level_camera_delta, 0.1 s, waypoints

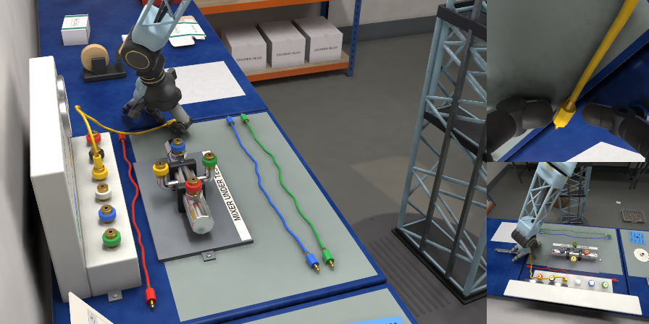R -197 786 1315, 10 93 35, -80 -13 58, 28, tips 0 -26 157, 30 124 157, 0 24 160, -30 123 158. Base. Camera 1574, 0 57 82, 100 0 0

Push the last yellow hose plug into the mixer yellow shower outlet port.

R500504500500499501499t500500501i500500500m500500500r500502499 B499500500
